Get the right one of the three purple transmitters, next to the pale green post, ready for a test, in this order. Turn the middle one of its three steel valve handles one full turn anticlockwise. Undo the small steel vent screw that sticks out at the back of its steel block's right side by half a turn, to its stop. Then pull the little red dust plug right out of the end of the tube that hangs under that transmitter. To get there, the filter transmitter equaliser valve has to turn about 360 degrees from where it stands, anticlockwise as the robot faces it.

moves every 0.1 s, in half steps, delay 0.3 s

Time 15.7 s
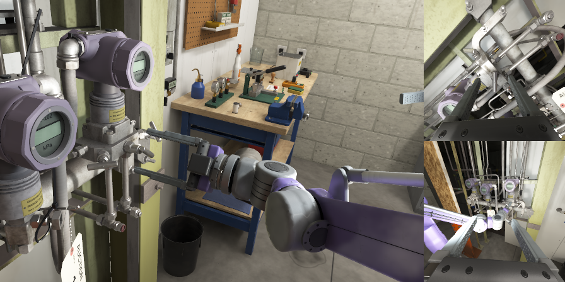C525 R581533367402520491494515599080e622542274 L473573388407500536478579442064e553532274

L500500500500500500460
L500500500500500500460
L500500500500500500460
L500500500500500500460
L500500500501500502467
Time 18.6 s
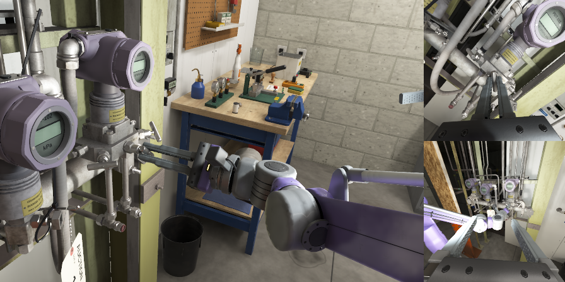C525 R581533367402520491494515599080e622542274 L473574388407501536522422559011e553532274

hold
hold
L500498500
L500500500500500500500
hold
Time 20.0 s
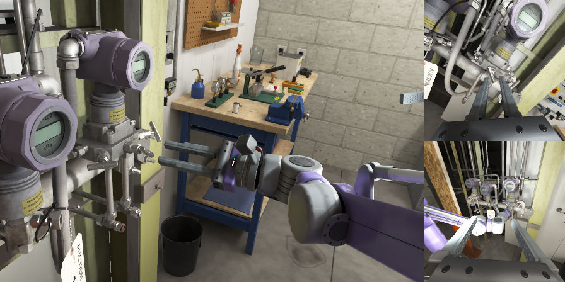C525 R581533367402520491494515599080e622542274 L484572387405505531523443579023e551533271

L508486545428492501500
L501486548428494499500
L497486550429494496500
L494486552429494494500
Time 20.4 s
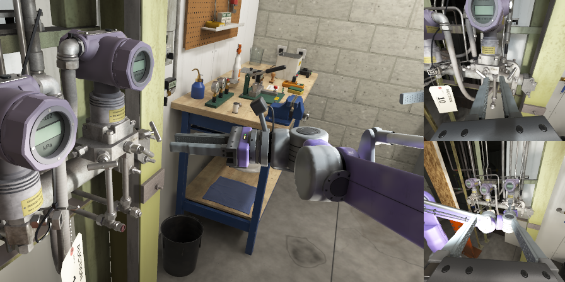C525 R581533367402520491494515599080e622542274 L487569396403516518518500598023e550533285

L491488555428496493500
L484490554429496490500
L480492552430498487500
L476496547430498485500
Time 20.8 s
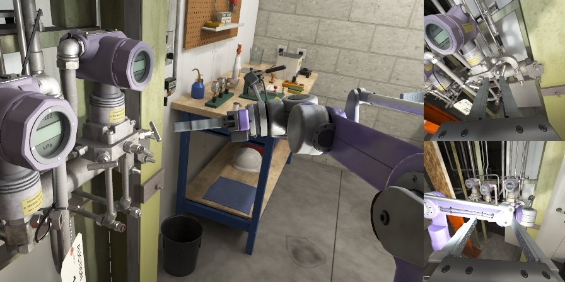C525 R581533367402520491494515599080e622542274 L486567405403524504515544588023e549535298

L473500542430498483500
L470502534431500482500
L466504527431500480500
L464508517432500477500
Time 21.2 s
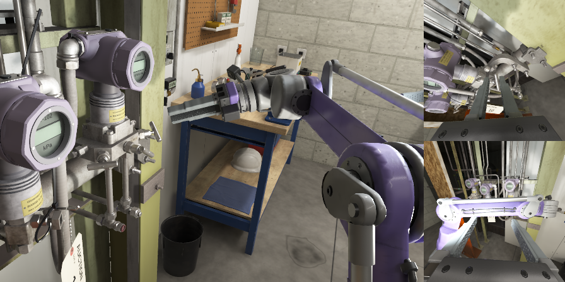C525 R581533367402520491494515599080e622542274 L482566416406532487520581554023e548543318

L462510509433500477500
L464512499441502479500
L467512491456502483500
L476508487472500489500
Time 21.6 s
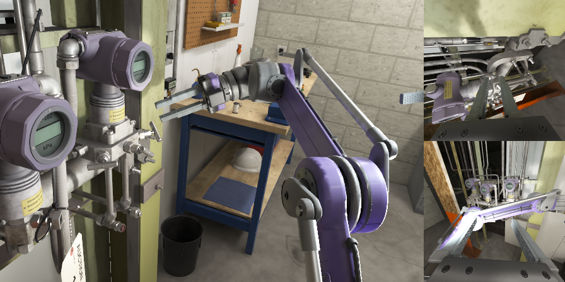C525 R581533367402520491494515599080e622542274 L475567422412535469534594508023e544557338

L487504491
L495500498
L498500501
hold
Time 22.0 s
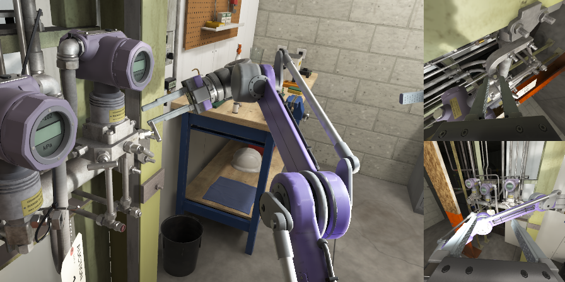C525 R581533367402520491494515599080e622542274 L469569420416534459545588482023e540569347

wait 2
L491504495497500499500
L485508492
L480510490499502498500
L477510489
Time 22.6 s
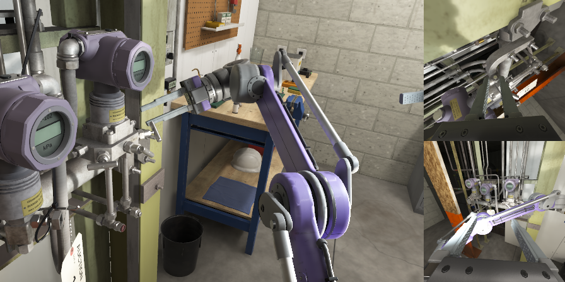C525 R581533367402520491494515599080e622542274 L468569420415534459544588482023e539569347

L482510491499500498500
L488508494
hold
L497500499
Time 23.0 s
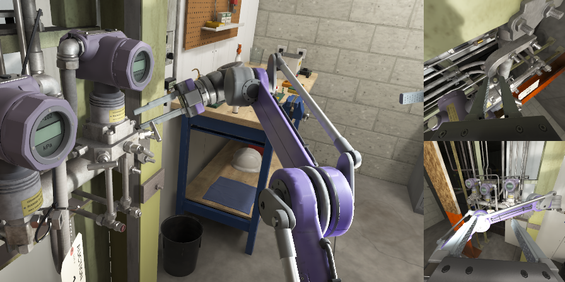C525 R581533367402520491494515599080e622542274 L463571417415535459545587480023e538565343

hold
hold
L500500500500500500477
hold
hold
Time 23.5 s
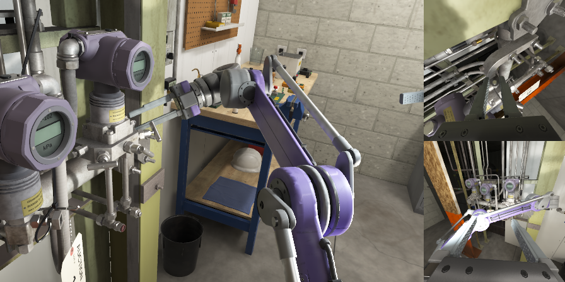C525 R581533367402520491494515599080e622542274 L462572417416535459546587480023e537564343

hold
hold
hold
L500498500501500502500
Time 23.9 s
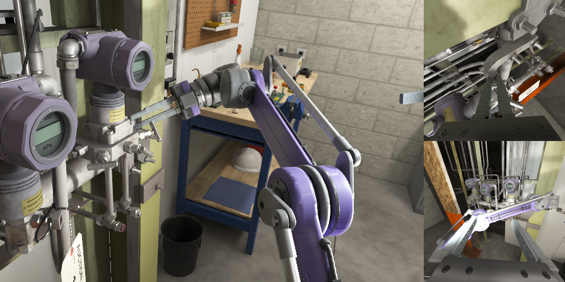C525 R581533367402520491494515599080e622542274 L462572417416535459546587480010e537564343

L500498500505500511500
L500498500509500524500
L500498500515500537500
L498496501520502546500
L500496500522502550500
L500496500522500551500
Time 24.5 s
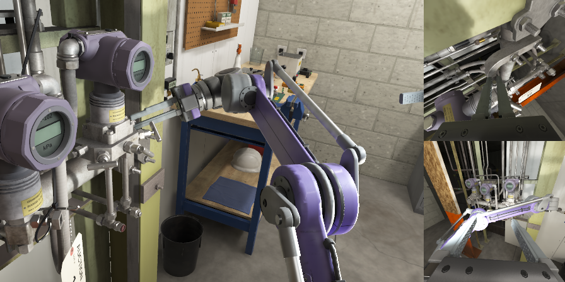C525 R581533367402520491494515599080e622542274 L462572417412526460534593485010e539560340

L500496500522500551500
L500496500520500550500
L500496500520500550500
L500496500522500550500
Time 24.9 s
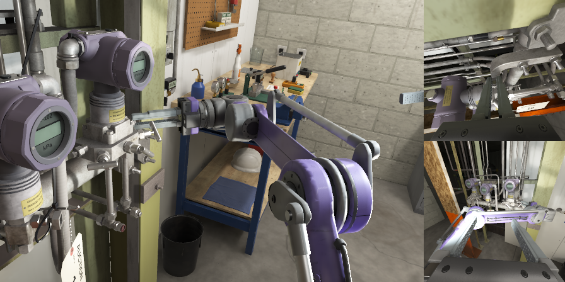C525 R581533367402520491494515599080e622542274 L462571417407502463502600499010e540559339

L500496500522500551500
L500498500520500550500
L500498500516500543500
L500498500513500532500
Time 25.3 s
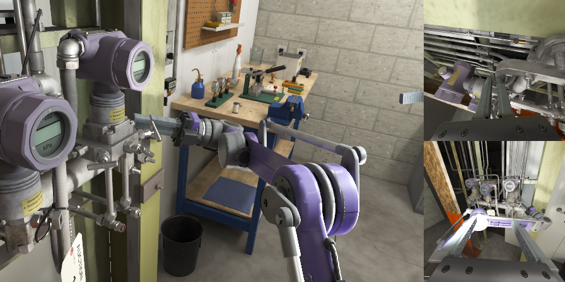C525 R581533367402520491494515599080e622542274 L462571417412473461465592515010e538564342

L500500500508500516500
L500500500
hold
hold
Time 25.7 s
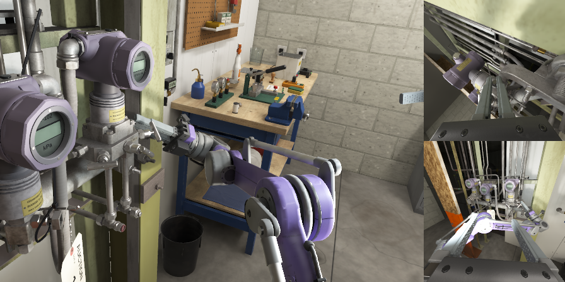C525 R581533367402520491494515599080e622542274 L463570417424452456438574526010e534572348

L500500500500500500512
hold
hold
hold
L500500500496500491500
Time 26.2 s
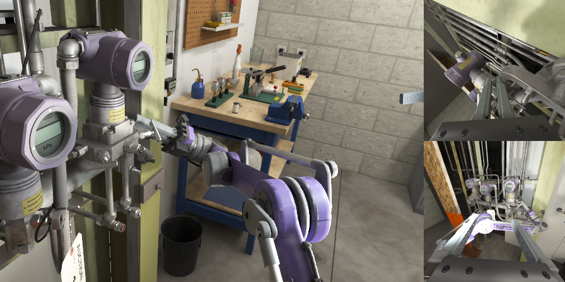C525 R581533367402520491494515599080e622542274 L463570417425450455436572527013e534573348

L498500501491500477500
L498500501485500463500
L498502501477500447500
L500504500474500437500
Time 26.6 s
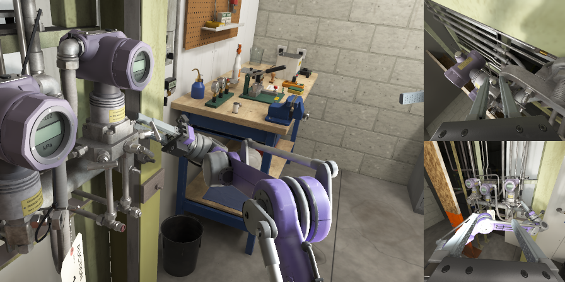C525 R581533367402520491494515599080e622542274 L463570417424452456438574526022e534572348

L500504500473500435500
L500504500474500437500
L500504500474500437500
L500502500475500443500
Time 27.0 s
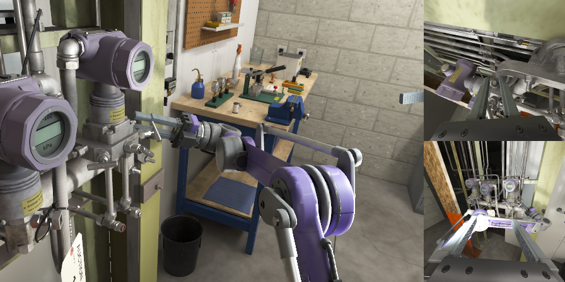C525 R581533367402520491494515599080e622542274 L462571417411476461469594513022e538563342

L500502500479500452500
L500502500486500467500
hold
hold
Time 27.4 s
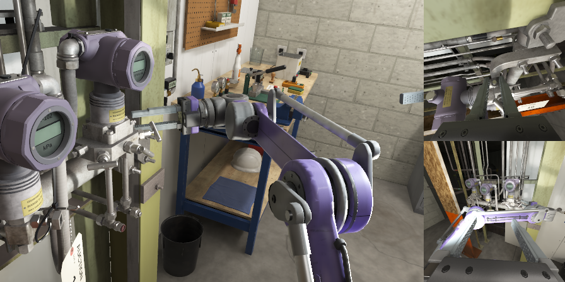C525 R581533367402520491494515599080e622542274 L462572417408510463514599493022e540559338

hold
hold
L500500500500500500478
hold
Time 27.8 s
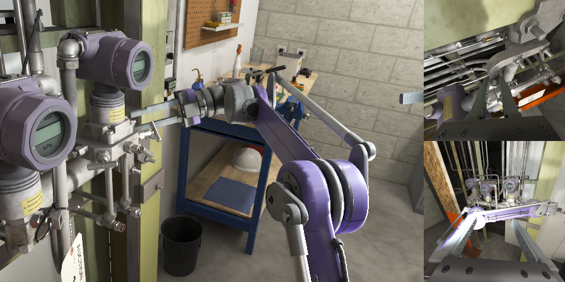C525 R581533367402520491494515599080e622542274 L462572417410521462528595487022e539560339

hold
hold
hold
hold
L500500500503500505500
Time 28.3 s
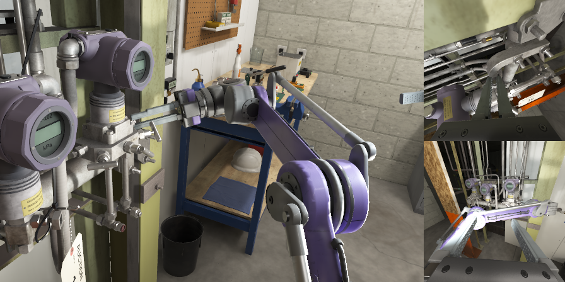C525 R581533367402520491494515599080e622542274 L462572417410522462528595487010e539560339

L500498500508500516500
L498498501513500532500
L498498501518500542500
L498496501522500550500
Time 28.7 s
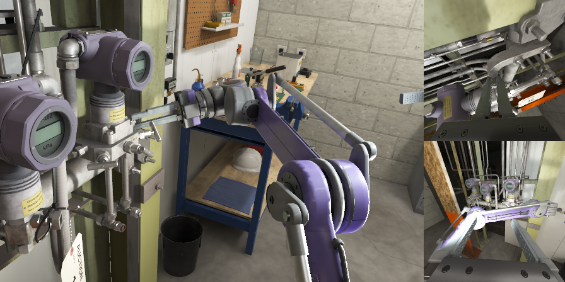C525 R581533367402520491494515599080e622542274 L462572417410519462525596489010e539559339

L500496500522500551500
L500496500521500552500
L500498500520500550500
L500498500522500550500
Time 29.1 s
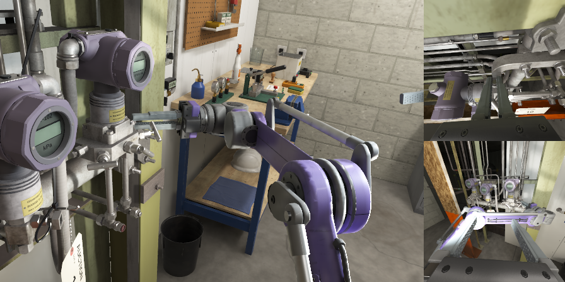C525 R581533367402520491494515599080e622542274 L462571417407494463493600503010e540559339

L500498500522500550500
L500498500520500546500
L500498500515500537500
L500498500509500524500
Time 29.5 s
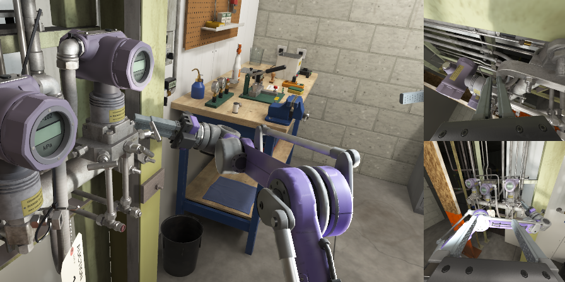C525 R581533367402520491494515599080e622542274 L462571417415466459456588519010e538565343

L500500500503500512500
hold
hold
L500500500500500500512
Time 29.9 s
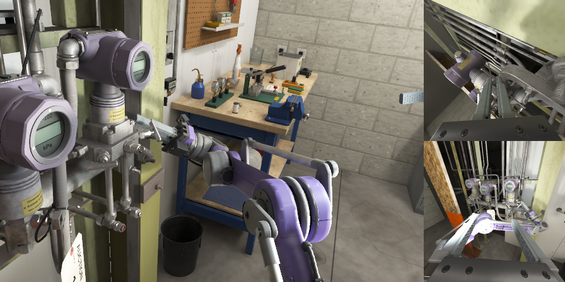C525 R581533367402520491494515599080e622542274 L463570417426451455436572527010e534573348

hold
hold
hold
L500500500498500496500
L498500501493500486500
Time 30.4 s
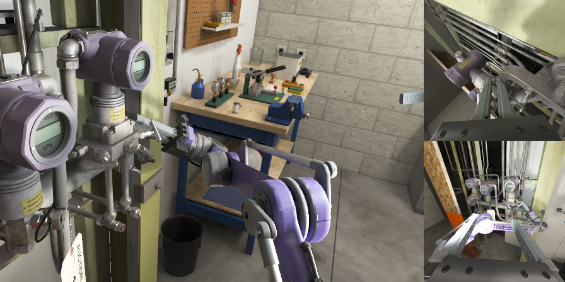C525 R581533367402520491494515599080e622542274 L463570417426450455436572527016e534573348

L498500501488500470500
L498502501480500454500
L500502500476500441500
L500502500473500435500
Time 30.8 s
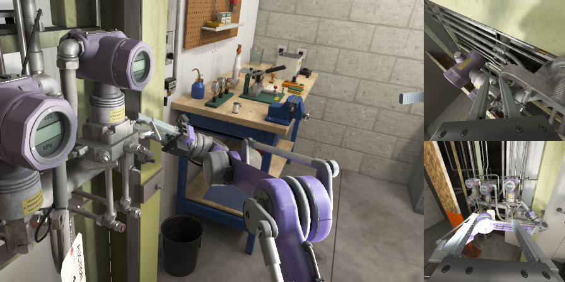C525 R581533367402520491494515599080e622542274 L463570417424453456439575525022e535572348

L500504500473500435500
L498504501474500437500
L500504500475500439500
L500504500477500447500
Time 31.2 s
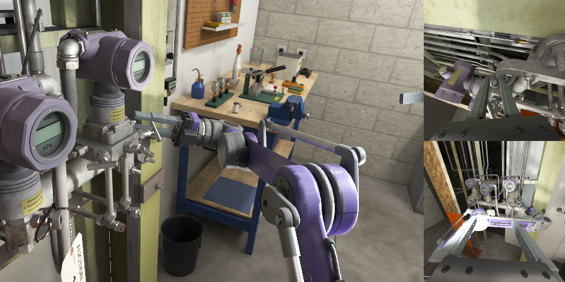C525 R581533367402520491494515599080e622542274 L462571417409484462480598508022e539560340

L500502500483500459500
L500502500491500477500
hold
L500500500
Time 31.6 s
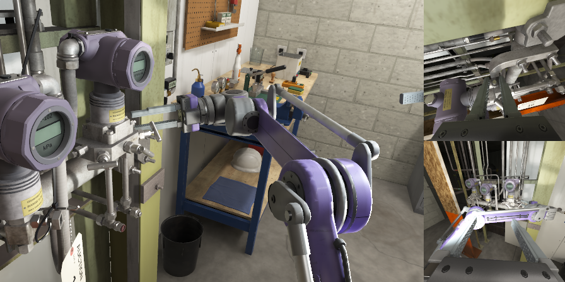C525 R581533367402520491494515599080e622542274 L462572417408514462518598491022e540559339

L500498500500500500500
hold
L500500500500500500478
hold
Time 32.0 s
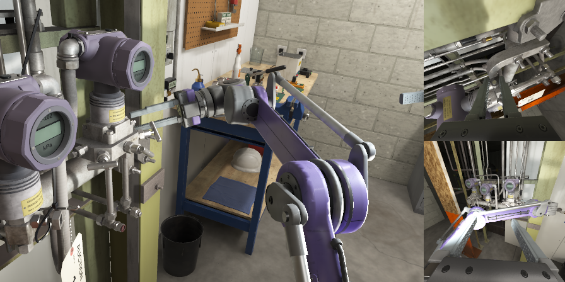C525 R581533367402520491494515599080e622542274 L462572417410521461528595488022e539560339

hold
hold
hold
hold
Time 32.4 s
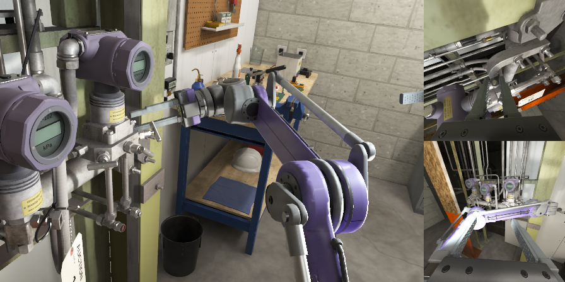C525 R581533367402520491494515599080e622542274 L462572417410522461528595487015e539560339

L500500500501500502500
L500500500505500511500
L500498500509500524500
L498498501515500537500
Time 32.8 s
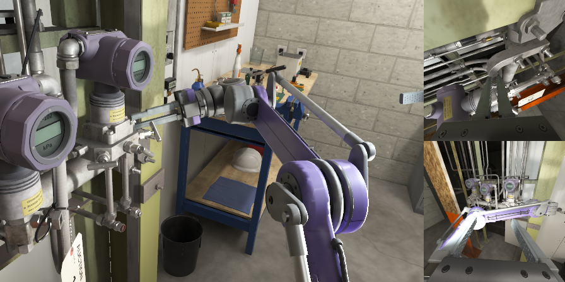C525 R581533367402520491494515599080e622542274 L462572417410522461528595488010e539560339

L498498501520500546500
L498496501520500550500
L500496500520500550500
L500496500522502550500
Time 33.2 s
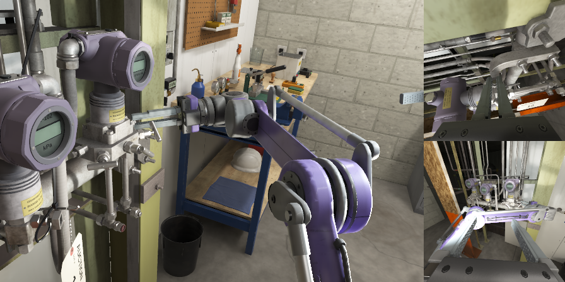C525 R581533367402520491494515599080e622542274 L462572417407506463507600497010e540559338

L500496500522502550500
L500496500522500550500
L500498500519500549500
L500498500515500541500
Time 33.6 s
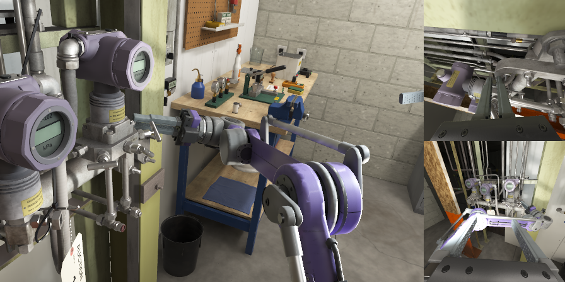C525 R581533368402520491494515599080e622542274 L462571417411477461470594513010e539562341

L500498500514500533500
L500498500510500520500
hold
hold
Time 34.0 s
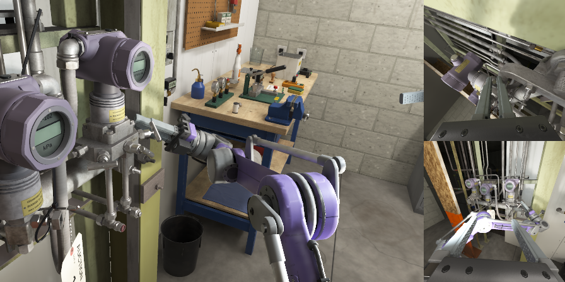C525 R581533367402520491494515599080e622542274 L463571417422455457441577524010e535570346

L500500500500500500513
hold
hold
hold
L501502502
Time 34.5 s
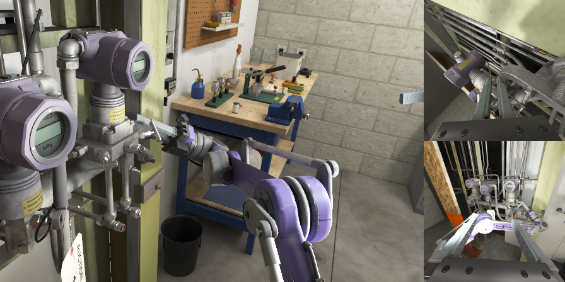C525 R581533367402520491494515599080e622542274 L463570417425452455437573527010e534572348

L511508508
L525514515500502500500
L543524521502512504500
L560532524506524508500
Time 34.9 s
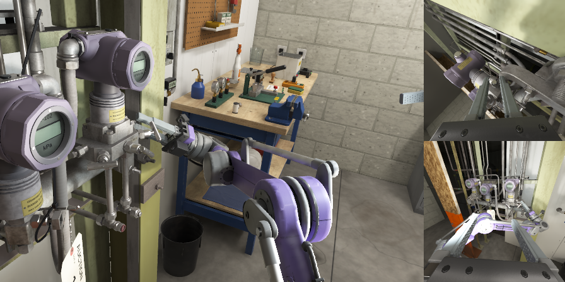C525 R581533367402520491494515599080e622542274 L463571417425452455437573527023e534572348

L565542511513540509500
L558550488520554506500
L539560457527560496500
L520566435531556485500
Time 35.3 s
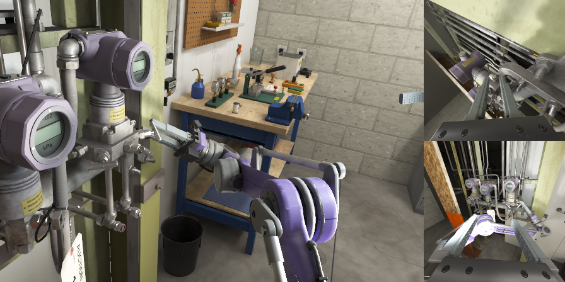C525 R581533367402520491494515599080e622542274 L471576421422450461438571534023e538573349

L503568423533548480500
L491566420534542475500
L483566419534538470500
L479566419535536468500
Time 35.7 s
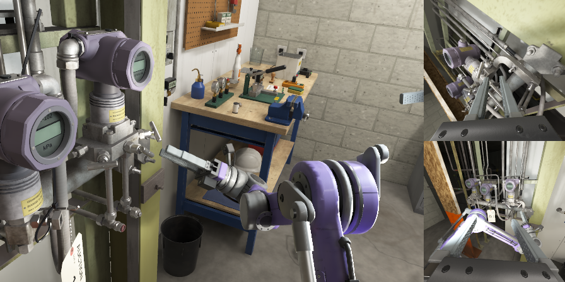C525 R581533367402520491494515599080e622542275 L481588413411457488461562568023e544558339

L477566420538536464500
L475564425542536462500
L474558441544536463500
L472548460544536466500
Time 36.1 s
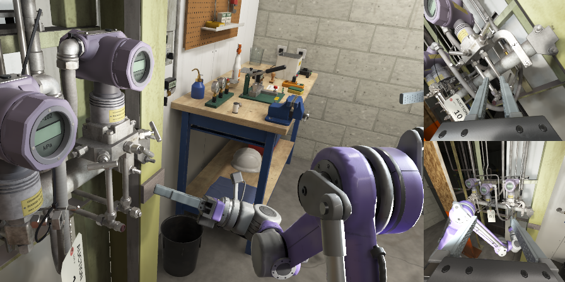C525 R581533367402520491494515599080e622542275 L478603396403477508496546589023e545547325

L470532483532530474500
L470516503521520483500
L479506508510510493500
L489502505
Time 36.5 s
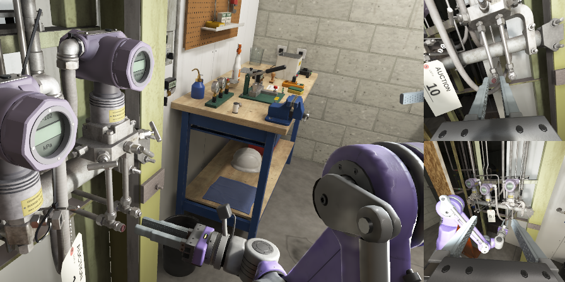C525 R581533367402520491494515599080e622542275 L471616382406498533533508594023e542540311

hold
hold
hold
L496500502500500500493
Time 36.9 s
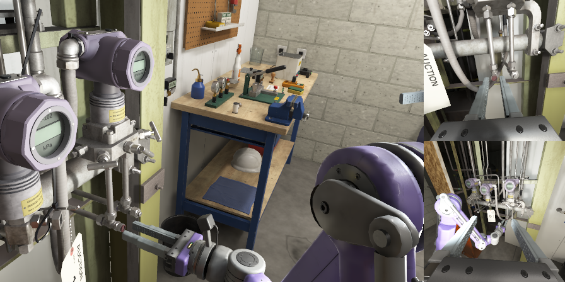C525 R581533367402520491494515599080e622542274 L467617383408500540540500592023e541540311

L495500503
L493500503
L493500503
L495500503
L495500503
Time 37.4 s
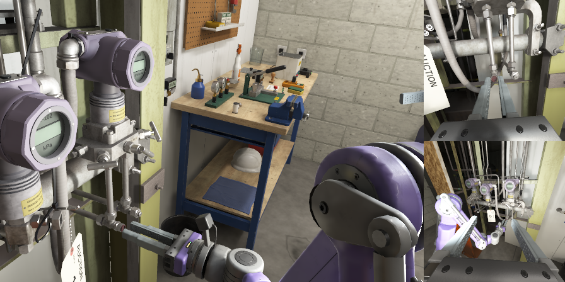C525 R581533367402520491494515599080e622542274 L467617384408500540540500592016e541540311

L493500503
L493500503
L493500503
L493500503
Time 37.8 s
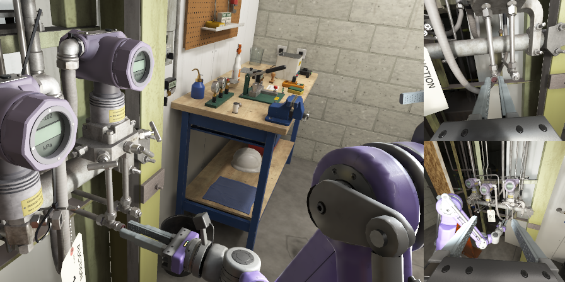C525 R581533367402520491494515599080e622542274 L465617384408500540540500592016e540540311

L493500503
L500500500
hold
hold
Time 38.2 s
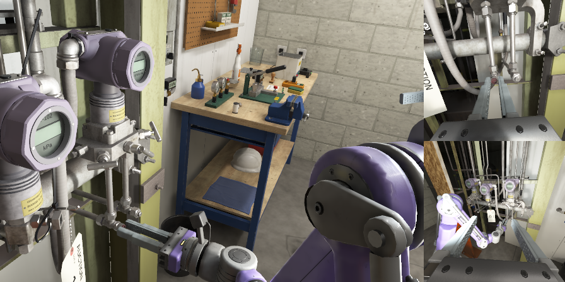C525 R581533367402520491494515599080e622542274 L464617385408500540540500592017e540540312

hold
hold
hold
L500500500500500500484
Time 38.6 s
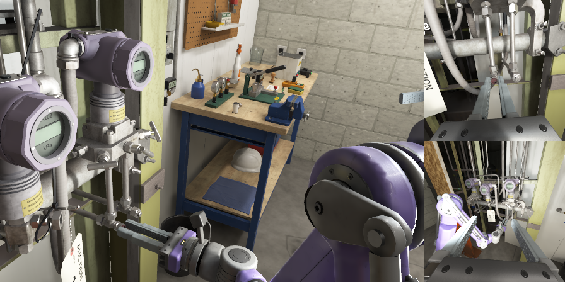C525 R581533367402520491494515599080e622542274 L464617385408500540540500592017e540540312

hold
hold
hold
L503500501
L506500499
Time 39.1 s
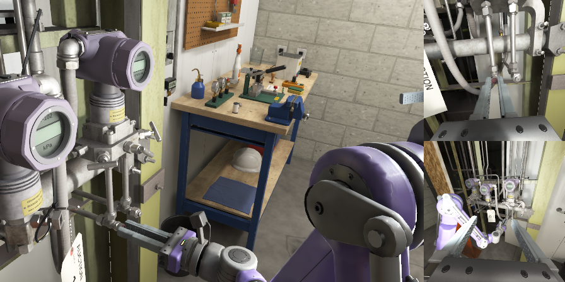C525 R581533367402520491494515599080e622542274 L464617385408500539539500592013e540540312

L512500497
L519500493
L523500491
L524500491
L518500491
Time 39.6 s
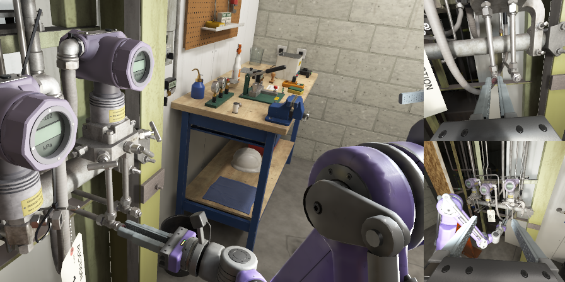C525 R581533368402520491494515599080e622542274 L464617385408500539539500592013e540540312

L514500493
L512500497
L508500498
hold
